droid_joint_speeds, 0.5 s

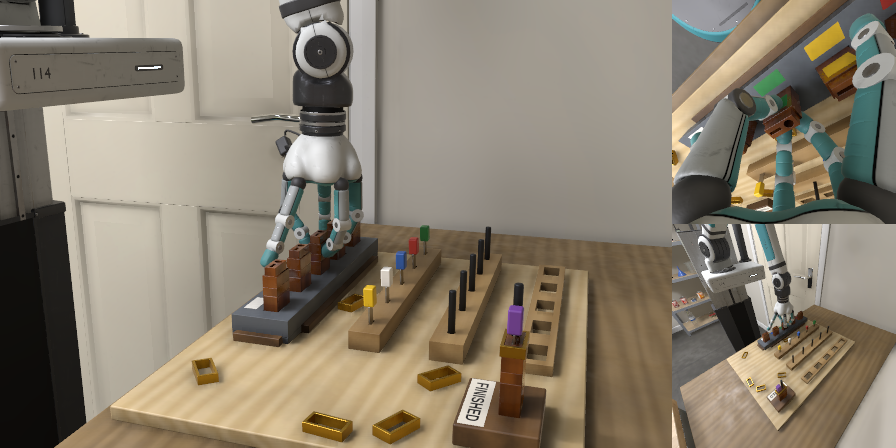R joints -24 38 126 2 18 15, 416 164 80, -3 0 -100, 99 12 -3, 16, tips 0 -16 147, 90 -29 145, 9 12 146, -9 13 146, -96 -31 142. Torso joints 809. Base. Camera 853 -639 343, -44 86 -25, 89 46 -1

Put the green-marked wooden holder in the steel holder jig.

[0.00, 0.01, 0.00, 0.00, -0.01, 0.00, 0.87, 0.000, -0.020, 0.007, 0.004, 0.000, -0.002, 0.006, 0.017, 0.005, -0.004, 0.012, 0.004, 0.000, 0.000, 0.000, 0.000, 0.000, 0.000, 0.000]
